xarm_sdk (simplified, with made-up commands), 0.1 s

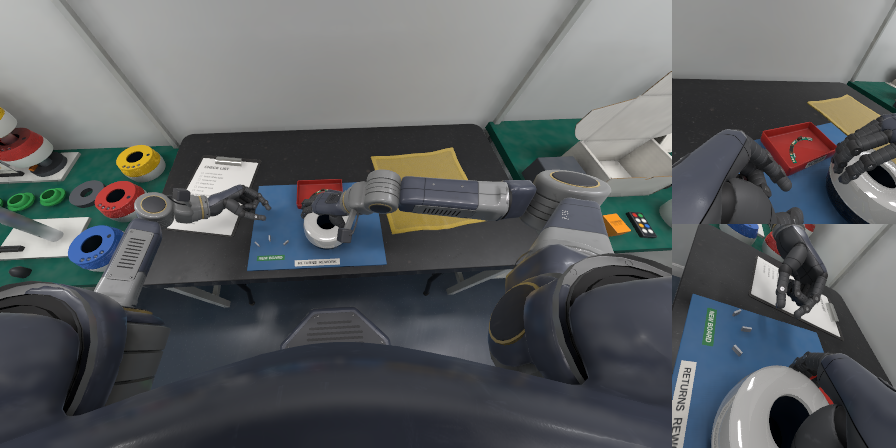R 391 12 815, -1 5 -100, 51 86 4, 96, tips 16 -22 118, 22 114 119, 4 116 119, -13 114 117, -27 108 100. L 430 183 835, -25 -78 -57, -95 31 -1, 8, tips 15 -31 125, 16 -64 126, 7 -43 74, -10 -40 66, -21 -39 59. Base. Head -3 62. Camera 98 -2 1370, 47 -2 -88, -5 -100 0
right.set_servo_cartesian([391.2, 11.6, 815.2, 177.9, -2.2, 149.6])
right.set_gripper_position(850)
right.move_thumb(16.1, -21.7, 118.5)
right.move_index(22.2, 114.2, 118.6)
right.move_middle(4.0, 115.9, 119.3)
right.move_ring(-12.9, 113.6, 117.4)
right.move_little(-27.4, 107.7, 100.0)
left.set_servo_cartesian([429.7, 182.5, 835.0, -179.4, -55.0, -108.7])
left.set_gripper_position(70)
left.move_thumb(15.0, -30.5, 124.7)
left.move_index(15.6, -63.7, 125.5)
left.move_middle(6.7, -43.3, 74.2)
left.move_ring(-9.7, -40.1, 66.0)
left.move_little(-21.0, -39.4, 59.5)
base.move(0.0, 0.0, 0.0)
head.move(-2.8, 61.9)

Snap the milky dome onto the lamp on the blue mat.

right.set_servo_cartesian([392.3, 10.9, 807.3, 177.7, -1.8, 149.2])
right.move_thumb(14.8, 29.2, 124.5)
right.move_index(19.8, 86.4, 124.7)
right.move_middle(4.2, 100.2, 121.7)
right.move_ring(-11.4, 107.0, 119.5)
right.move_little(-27.8, 108.7, 98.7)
left.set_servo_cartesian([429.5, 182.4, 834.9, -179.4, -55.0, -108.7])
left.set_gripper_position(71)
left.move_thumb(14.8, -30.7, 124.6)
left.move_index(15.5, -63.9, 125.3)
left.move_middle(6.6, -43.3, 74.4)
left.move_ring(-9.7, -39.8, 65.3)
left.move_little(-20.8, -39.4, 59.5)
base.move(0.0, 0.1, 0.0)
head.move(-2.8, 61.8)
